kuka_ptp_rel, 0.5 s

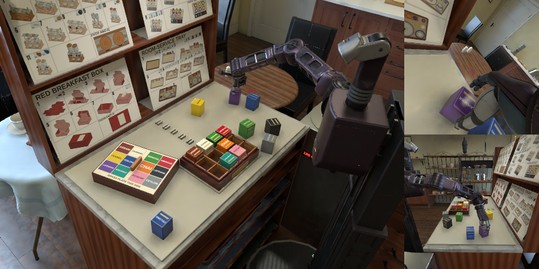R joints 102 60 -134 71 69 -70 111, 488 -533 90, 0 0 -100, -2 -100 0, 68, tips 13 -1 104, 20 79 106, 5 79 105, -8 34 55, -18 33 50. Torso joints 739. Base. Camera 277 918 994, 19 -74 -64, -96 -28 3

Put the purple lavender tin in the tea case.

PTP_REL {A1 -4.14, A2 -0.18, A3 3.17, A4 -1.37, A5 -1.36, A6 0.77, A7 0.50}
GRIP(37.6)
SET_thumb({thumb_x 0.5, thumb_y 17.8, thumb_z -0.9})
SET_index({index_x -0.5, index_y -10.8, index_z -0.4})
SET_middle({middle_x 0.0, middle_y -11.6, middle_z -1.3})
SET_ring({ring_x 0.0, ring_y 0.8, ring_z -1.4})
